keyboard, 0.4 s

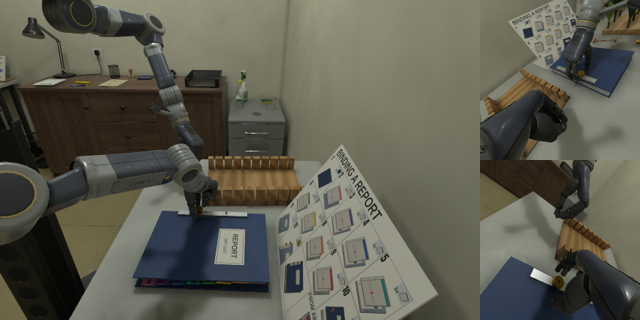R -116 501 629, 0 100 -1, 18 1 98, 42, tips 15 18 124, 24 75 125, 6 76 126, -10 41 65, -21 39 59. L -179 462 809, -20 96 -21, -87 -7 49, 0, tips 15 -42 124, 22 -51 126, 4 -49 125, -12 -51 122, -28 -53 109. Base. Camera 561, 0 48 88, 100 -1 0

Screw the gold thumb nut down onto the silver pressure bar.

R> d1 q43 x3 thumb 0 3 0 index 0 -2 0 middle 0 -3 0
